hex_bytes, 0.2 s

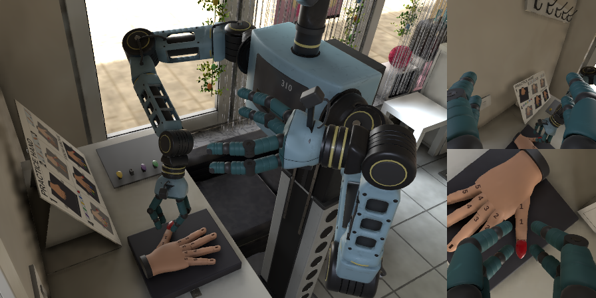R -99 830 693, -7 91 -41, -98 0 17, 23, tips 19 -19 132, 19 20 131, -19 19 132, -19 -19 131. L 34 353 479, -93 10 34, 33 -11 94, 112, tips 19 66 131, 19 -66 131, -19 -66 131, -19 66 131. Base. Camera 1804, 4 63 77, 100 -6 0

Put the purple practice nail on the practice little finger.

78E8877177437EC9AFCC6800800800800800800800800800800800800800800800800800800000800800800800800800800800800800800800800800800
